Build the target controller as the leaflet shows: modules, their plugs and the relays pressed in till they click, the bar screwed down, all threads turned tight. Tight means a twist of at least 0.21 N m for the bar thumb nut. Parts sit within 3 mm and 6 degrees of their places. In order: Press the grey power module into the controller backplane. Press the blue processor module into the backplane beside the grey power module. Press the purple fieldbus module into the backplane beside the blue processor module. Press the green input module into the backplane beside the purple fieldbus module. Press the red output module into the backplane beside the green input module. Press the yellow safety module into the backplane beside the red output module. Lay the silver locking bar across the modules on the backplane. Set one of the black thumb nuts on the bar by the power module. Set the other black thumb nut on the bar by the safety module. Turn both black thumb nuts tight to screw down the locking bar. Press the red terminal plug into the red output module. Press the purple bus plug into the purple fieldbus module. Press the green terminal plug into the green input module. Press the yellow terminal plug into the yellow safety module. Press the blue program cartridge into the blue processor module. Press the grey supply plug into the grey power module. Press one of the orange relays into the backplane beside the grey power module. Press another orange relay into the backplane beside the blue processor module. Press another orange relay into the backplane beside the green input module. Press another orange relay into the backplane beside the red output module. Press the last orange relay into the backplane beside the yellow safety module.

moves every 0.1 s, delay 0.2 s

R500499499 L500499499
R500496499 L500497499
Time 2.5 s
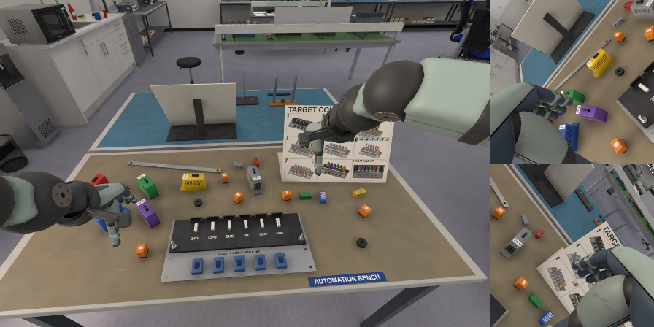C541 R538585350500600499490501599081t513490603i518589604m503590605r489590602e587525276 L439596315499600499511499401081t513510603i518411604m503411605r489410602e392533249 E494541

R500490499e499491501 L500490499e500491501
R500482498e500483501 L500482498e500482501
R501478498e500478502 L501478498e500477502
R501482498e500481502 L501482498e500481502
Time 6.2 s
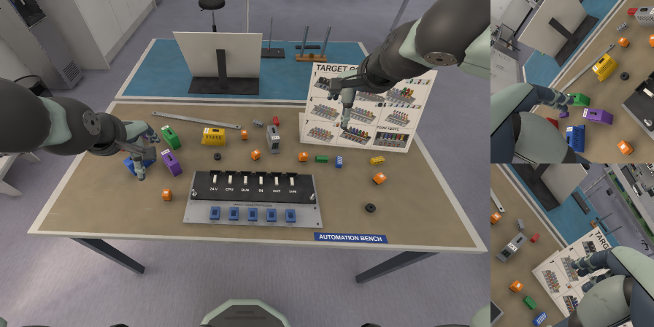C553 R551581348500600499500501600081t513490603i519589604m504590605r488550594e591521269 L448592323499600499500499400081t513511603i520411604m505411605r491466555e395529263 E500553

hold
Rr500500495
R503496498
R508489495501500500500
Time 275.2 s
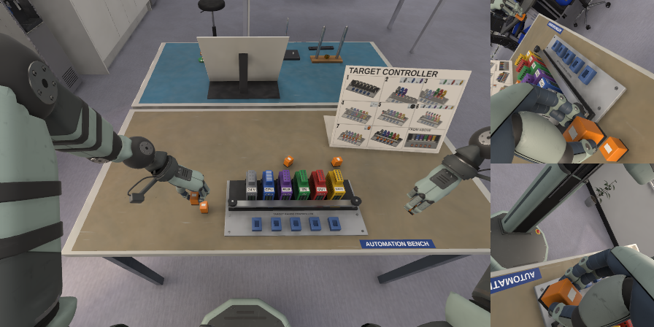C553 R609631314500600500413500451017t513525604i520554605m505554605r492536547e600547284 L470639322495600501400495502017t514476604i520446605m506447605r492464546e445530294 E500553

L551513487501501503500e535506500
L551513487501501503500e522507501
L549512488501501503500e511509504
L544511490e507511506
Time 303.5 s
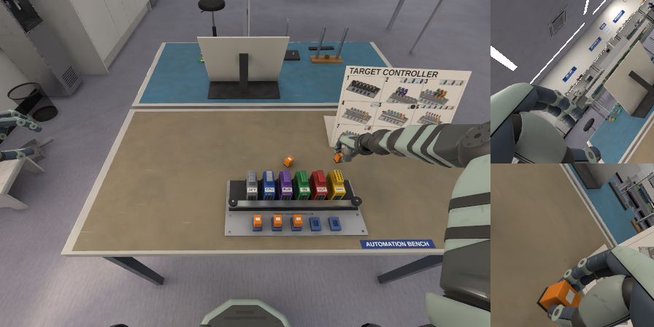C553 R584650375500600501478499597017t512523604i520552606m506552605r492534551e589556296 L395580323522577560474564428034t513484604i520437605m505437605r492466555e404515248 E500553

R493455484502481501500r500500498
R487464473502481501500
R482475463502481501500
R478488458501481501500r500501499
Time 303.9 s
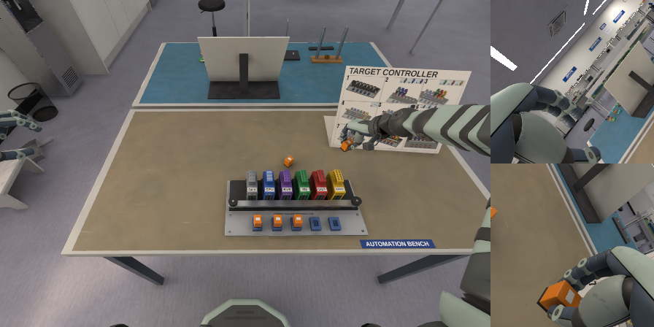C553 R581632369499600504454496589017t512523604i520552606m506552605r492534549e593543288 L395580323522577560474564428034t513484604i520437605m505437605r492466555e404515248 E500553

R477496455501481502500
R477500454501481502500
R477501454501481502500
R477500454501481502500r500501499
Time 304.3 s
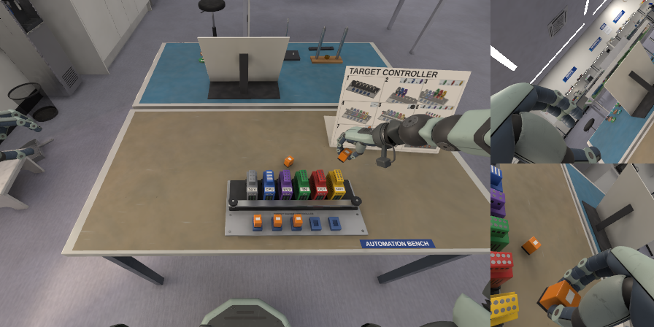C553 R572629351496600505431493572017t512522604i520552606m506552605r492535548e597535280 L395580324522577560474564428034t513484604i520437605m505437605r492466555e404515249 E500553

R477499455501481502500
R477499454501481502500e503492488
R478503455501481501500e502495492
R478509456501481501500e500499498
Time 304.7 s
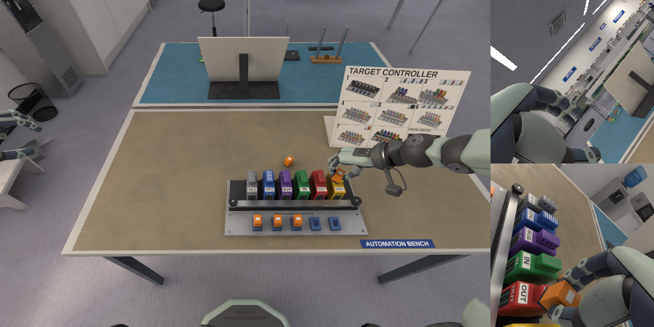C553 R562629332492600505414490551017t512522604i520552606m506552605r492536547e598531274 L395580324522577560474564428034t513484604i520437605m505437605r492466555e404515249 E500553

R481520462500480502500
R487532472500481502500
R493539484500481502500
R497539493500482502500
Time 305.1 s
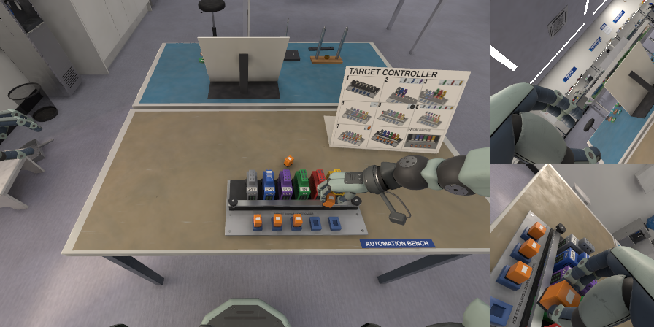C553 R554637317488599503404488525017t512522604i520552606m506552605r492536547e598534277 L395580324522577560474564428034t513484604i520437605m505437605r492466555e404515249 E500553

R500533497500485502500
R501525498501491501500
R501516498501495500500
R500507499
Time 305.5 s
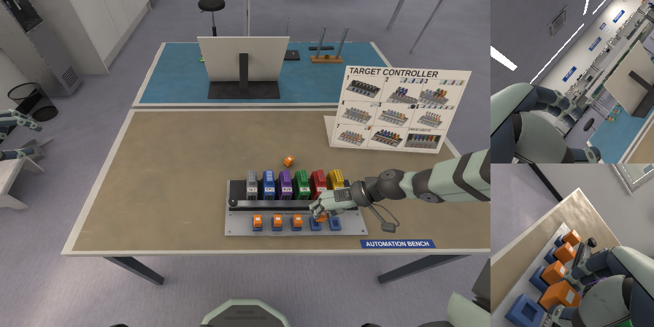C553 R553651315485599501401485504017t512522604i520552606m506552605r492536547e597546286 L395580324522577560474564428034t513484604i520437605m505437605r492466555e404515248 E500553

R500501500500500500500
hold
hold
R501504499498501500500
R501508500496501499500
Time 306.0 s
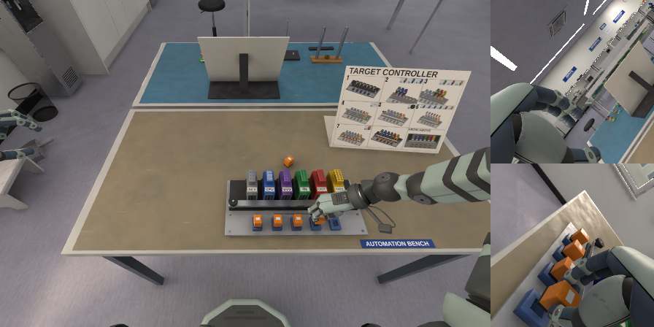C553 R553653315485599501401485503017t512522604i520552606m506552605r492536547e597547288 L395580324522577560474564428034t513484604i520437605m505437605r492466555e404515249 E500553

R501508500
R501506500
R502503499500500499500
R502502499500500497500
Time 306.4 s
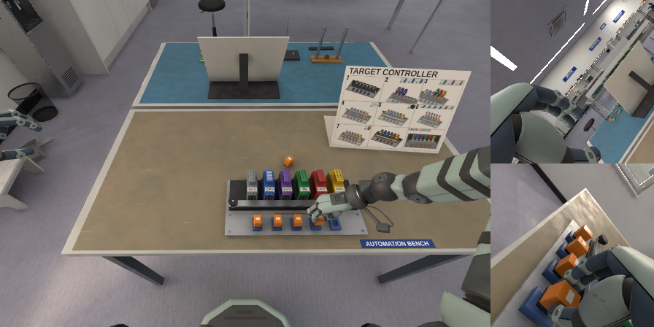C553 R554656315486599497401486504017t512522604i520552606m506552605r492536547e596550290 L395580324522577560474564428034t513484604i520437605m505437605r492466555e404515249 E500553

R498502499500500492500
R495502499500501488500
R496502499500500490500
R499502499500500495500
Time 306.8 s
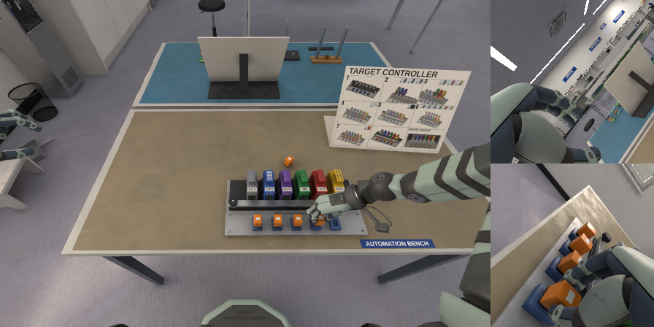C553 R553656316495600497400496504017t512522604i520552606m506552605r492536547e592547292 L395580324522577560474564428034t513484604i520437605m505437605r492466555e404515249 E500553

hold
hold
Rt501518495i499491497r500501500
hold
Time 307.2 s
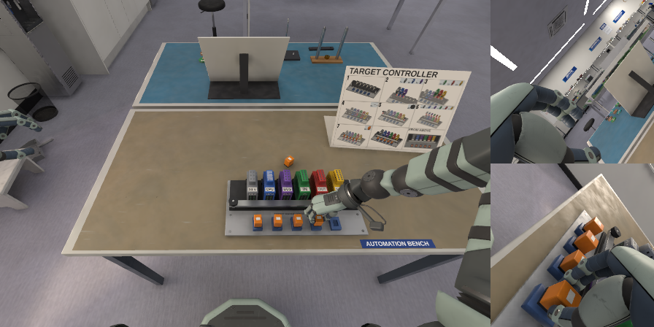C553 R553656315500600497400500504017t512522604i520551606m506552605r492536547e590545293 L395580324522577560474564428034t513484604i520437605m505437605r492466555e404515249 E500553

R501503499t502523492i498488496m499490496
R502507498501500501500t505539479i496480490m499482490r500499501
R503512497t509551462i495471484m498474484
R503514496501500501500t510551461m500474483
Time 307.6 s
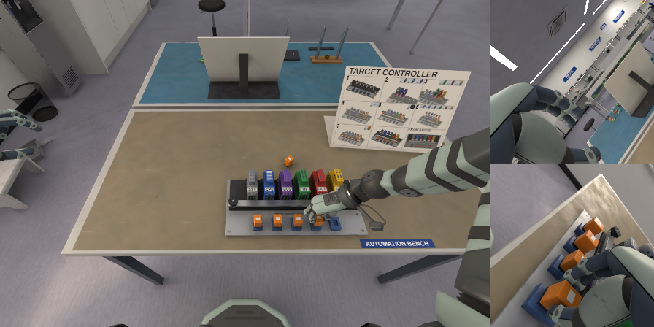C553 R553657316499600498400499504015t511523604i523549605m502551604r492536547e590546293 L395580324522577560474564428034t513484604i520437605m505437605r492466555e404515249 E500553

R503514497i491474485r500501499
R503512497i494472484
hold
hold
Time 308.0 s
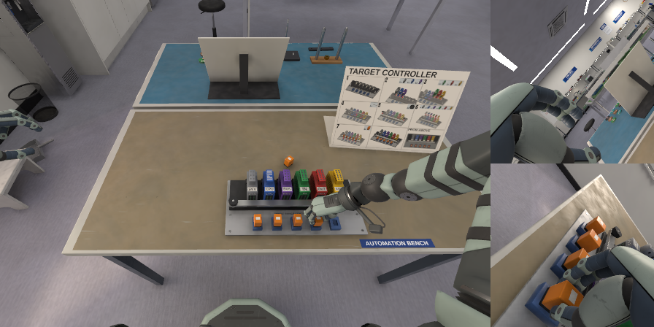C552 R553658316498600500400498504015t510524604i520550605m505552604r492536547e591548294 L395580324522577560474564428034t513484604i520437605m505437605r492466555e404515250 E500553

hold
R502506498t511549465i495473485m499475485
R501500499500500500500t509545472i496476488m499478488
R500498499t508541476i496478489m499480489
R500497499t507539479i496480490m499481490
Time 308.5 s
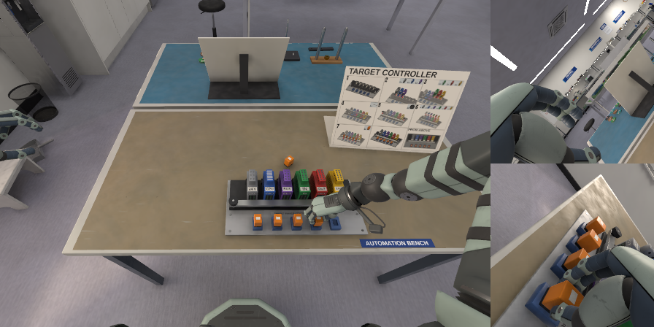C553 R553658315498600499400498504015t511523604i520550605m505552604r492537547e591547293 L395580324522577560474564428034t513484604i520437605m505437605r492466555e404515249 E500553

Rt506537481i497481491m499482491
R500497498t506536482m498483491
Rt506535483i497482492
Rt506534484i502481492m505484492
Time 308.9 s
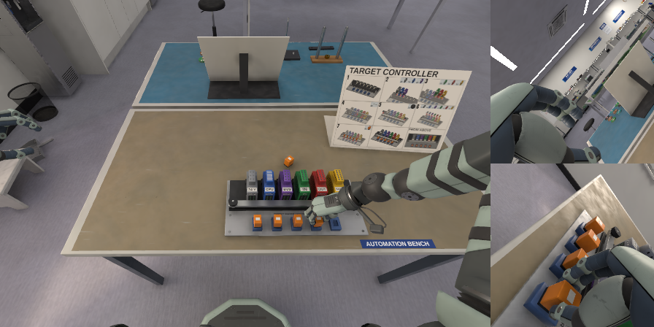C553 R553658315498600499400498504016t510523604i517551605m501552605r492537547e590546292 L395579324522577560474564428034t513484604i520437605m505437605r492466555e404515248 E500553

Rt505527490i502485494m505488494
R500499499t501509498i500495499m500496499
R500499498500500500500t499500500i499500500m495500500
Rt499500500i498501500m496501500
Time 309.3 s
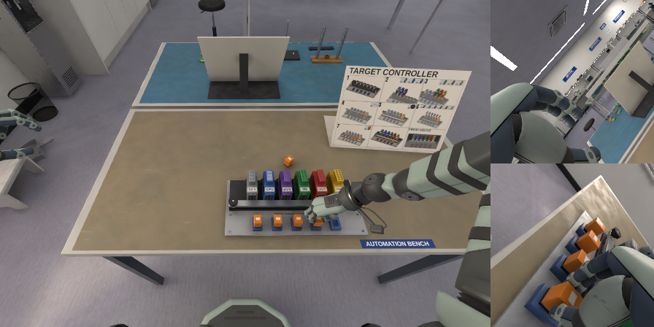C553 R553657315498600499400498504016t511523604i516551605m504552605r492537547e590546292 L395579324522577560474564428034t513484604i520437605m505437605r492466555e404515248 E500553

R501500498t499500499
Rt500500499i499501499m499501499
R501497499t501498500i500504500m500504500r500499502
R500486499t502495500i501508500m501508500r500499504
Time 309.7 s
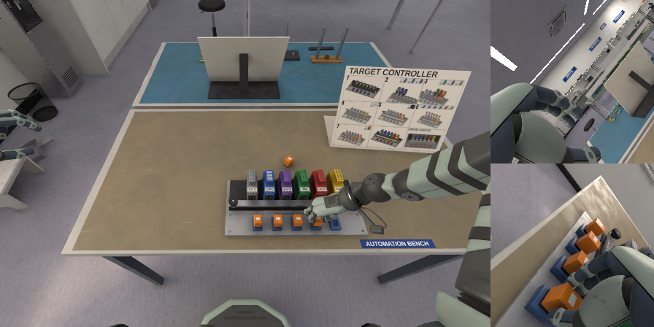C553 R553657314498600499400498504020t509520604i514553605m499553605r492537547e590546292 L395580324522577560474564428034t513484604i520437605m505437605r492466555e404515249 E500553

R500472499500501500500t502494500i503510500m503510500r500498505
R499460504500503500500t502497500i503506500m504506500r500498505
R498453511500506500500i503503500m504502500r500499504
R494459526500510500500i503500500r500499503e499479485
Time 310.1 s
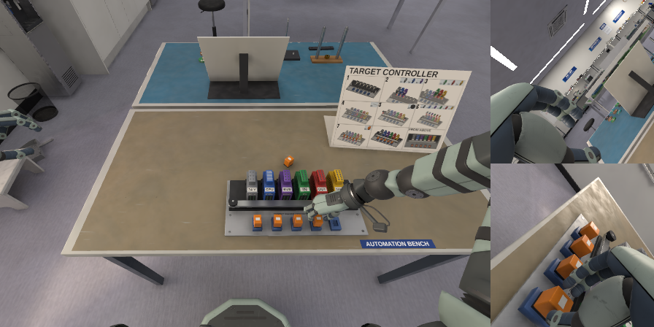C553 R553650314498600499400498505034t511515604i516562605m501562605r492535551e590538287 L395580324522577560474564428034t513484604i520437605m505437605r492466555e404515248 E500553

R491472541500514500500t501498500i503502500m502502500r500500502e497493497
R490486551499517500500t500496500i502505500m501505500e493506509
R490495554500518500500e490512516
R490499554500519499500e488515519
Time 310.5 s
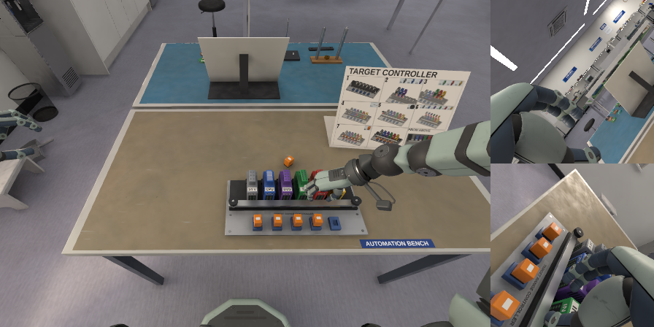C553 R549635331498600499403499524038t513514604i520565605m505564605r492534555e589533286 L395580324522577560474564428034t513484604i520437605m505437605r492466555e404515249 E500553

R489499555501520499500
R489499553501520500500
R489501553501520500500
R489508552500519500500
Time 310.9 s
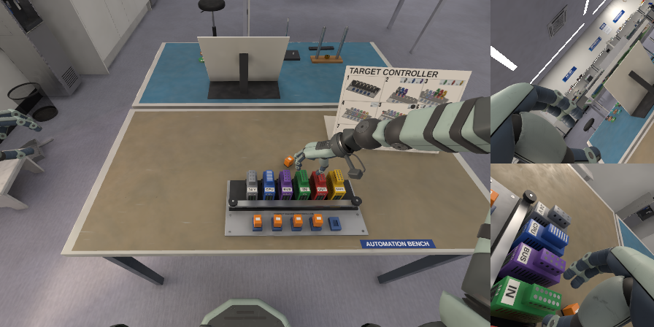C553 R545635351499600499412500547043t512512604i520568605m505567605r492534555e583539293 L395580324522577560474564428034t513484604i520437605m505437605r492466555e404515248 E500553

R490517548500518499500
R493528535501516499500
R497534520501513500500
R500532507501508500500
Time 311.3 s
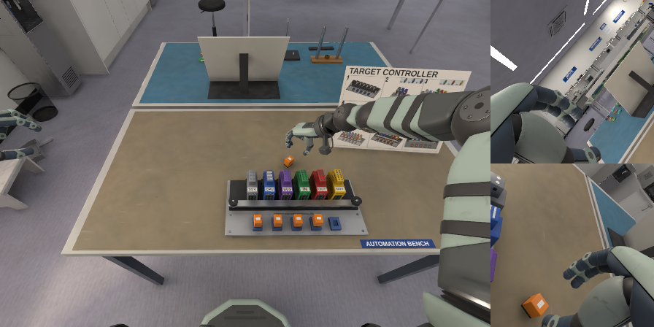C553 R541640372500600499428501569043t512512604i520568605m505567605r492534555e574551302 L395580324522577560474564428034t513484604i520437605m505437605r492466555e404515248 E500553

R501525500501504500500
R501514498
hold
R501500499
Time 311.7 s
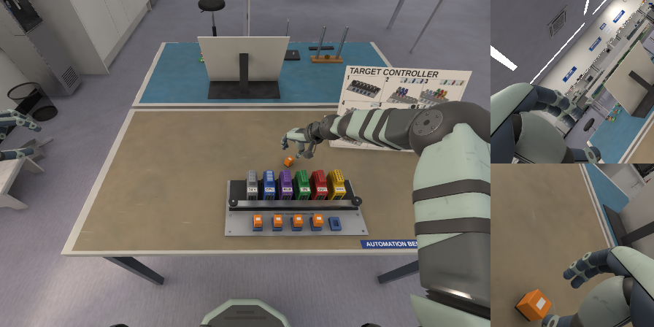C553 R540652375500600500435500576043t512512604i520568605m505567605r492534555e572559305 L395580323522577560474564428034t513484604i520437605m505437605r492466555e404515248 E500553

hold
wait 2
R502499499
hold
hold
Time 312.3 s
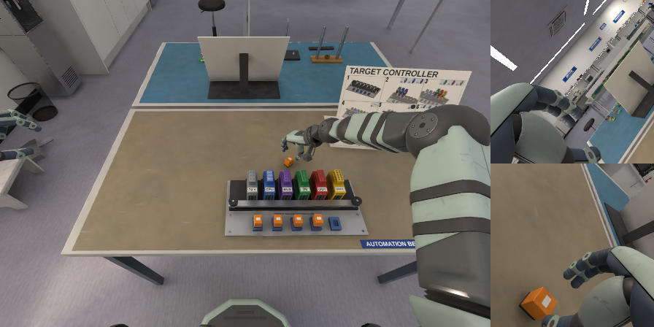C553 R540652375500600500435500576043t512512604i520568605m505567605r492534555e572559305 L395580323522577560474564428034t513484604i520437605m505437605r492466555e404515248 E500553

hold
R500511498500501500500t500504500i500497500m500497500
R499522497t500506500i500495500m500495500
R499525498i500495500
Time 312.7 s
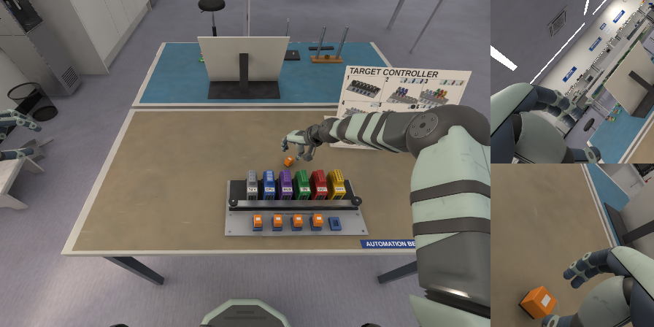C553 R540655375500600500436500577040t512513604i520566605m505566605r492534555e572560305 L395580323522577560474564428034t513484604i520437605m505437605r492466555e404515248 E500553

R500520499i500495500m500496500
R500511499t500503500i500495500m500496500
Rt500503500i500495500m500496500
Ri500495500m500496500
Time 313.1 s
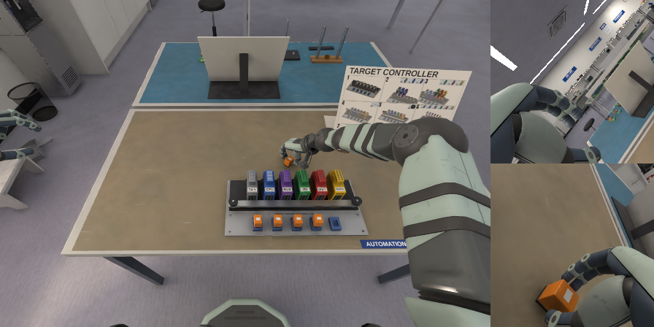C553 R540662375500600500436500577031t512517604i520561605m505561605r492534555e571566306 L395580323522577560474564428034t513484604i520437605m505437605r492466555e404515248 E500553

Rt500503500i500495500m500496500
Rt500503500i500495500m500496500
Rt500503500i500495500m500496500
Rt500503500i500495500m500496500
